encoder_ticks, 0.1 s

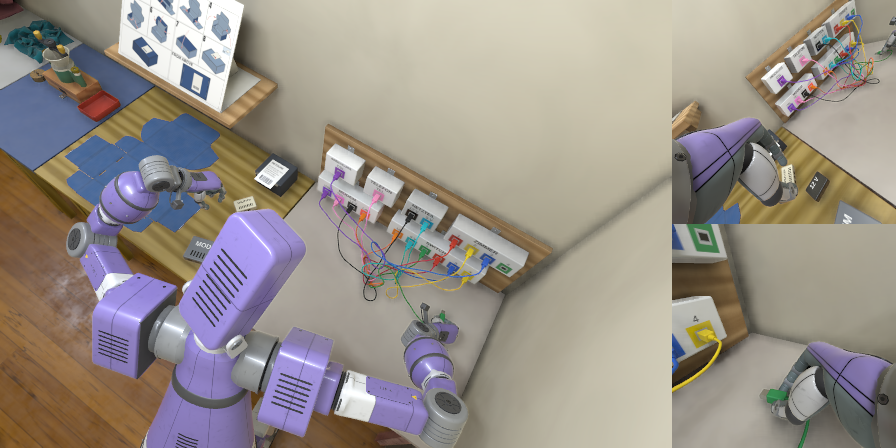R joints 61 93 -71 107 13 -53 166, 438 -565 13, 62 0 -79, -1 -100 -1, 4, tips 17 32 124, 16 59 125, 7 44 68, -10 40 60. L joints 84 59 -22 122 82 -94 15, 459 220 264, 0 -1 -100, -82 57 -1, 15, tips 15 -25 124, 15 -68 125, 6 -43 75, -10 -40 67. Torso joints 386. Base. Camera -66 -218 1251, 51 7 -86, 30 -95 10
2739,3101,1241,3269,2198,1441,3936,4,17,32,124,16,59,125,7,44,68,-10,40,60,3006,2714,1801,3438,2986,974,2216,15,15,-25,124,15,-68,125,6,-43,75,-10,-40,67,386,0,0,2048

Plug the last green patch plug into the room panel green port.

2741,3105,1244,3272,2204,1439,3929,0,17,47,120,17,47,121,7,44,66,-10,41,58,3006,2714,1801,3438,2986,973,2216,16,15,-25,125,16,-68,126,6,-43,74,-10,-40,67,386,0,0,2048
